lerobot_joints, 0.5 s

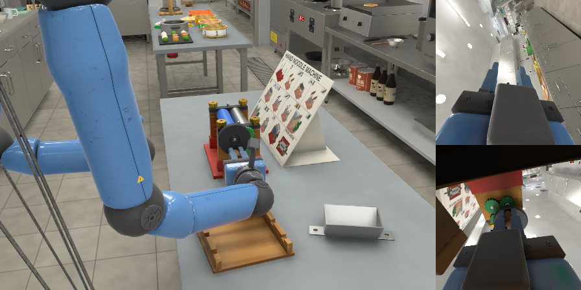R joints 4 1 74 100 -57 71, 556 -67 92, 63 78 0, -78 63 -1, 14. L joints -42 -8 97 -96 -108 -36, 396 217 191, 40 91 9, -49 30 -82, 42. Torso joints 731. Base. Camera -227 -733 600, 66 62 -42, 67 -74 -4
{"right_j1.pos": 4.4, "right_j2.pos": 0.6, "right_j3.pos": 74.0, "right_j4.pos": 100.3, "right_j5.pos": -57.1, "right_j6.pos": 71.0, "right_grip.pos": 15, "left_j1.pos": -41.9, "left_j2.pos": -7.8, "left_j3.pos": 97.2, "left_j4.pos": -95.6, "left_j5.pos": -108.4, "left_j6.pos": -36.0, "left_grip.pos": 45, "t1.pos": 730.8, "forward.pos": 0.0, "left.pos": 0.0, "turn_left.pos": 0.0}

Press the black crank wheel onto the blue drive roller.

{"right_j1.pos": 5.0, "right_j2.pos": 0.2, "right_j3.pos": 74.4, "right_j4.pos": 100.0, "right_j5.pos": -57.6, "right_j6.pos": 71.2, "right_grip.pos": 32, "left_j1.pos": -41.9, "left_j2.pos": -7.8, "left_j3.pos": 97.2, "left_j4.pos": -95.6, "left_j5.pos": -108.4, "left_j6.pos": -36.0, "left_grip.pos": 45, "t1.pos": 730.8, "forward.pos": -0.2, "left.pos": -0.2, "turn_left.pos": -0.1}
